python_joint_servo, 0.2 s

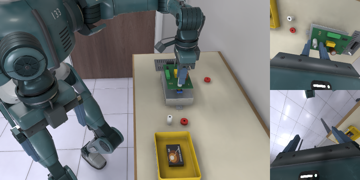R joints 108 42 -90 114 -73 95 -108, 391 -144 946, 0 0 -100, 0 100 0, 110. L joints 84 62 -76 108 90 -99 89, 434 292 872, 0 0 -100, -68 73 -1, 28. Torso joints 269. Base. Camera 710 -232 1325, -52 54 -66, 74 67 -3
right.servo_j([1.888, 0.738, -1.576, 1.983, -1.271, 1.663, -1.883])
right.gripper.move(0.110)
left.servo_j([1.475, 1.077, -1.334, 1.891, 1.574, -1.724, 1.557])
left.gripper.move(0.028)
torso.move(0.269)
base.move(0.000, 0.000, 0.000)

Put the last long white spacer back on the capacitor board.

left.servo_j([1.524, 1.064, -1.301, 1.875, 1.617, -1.791, 1.561])
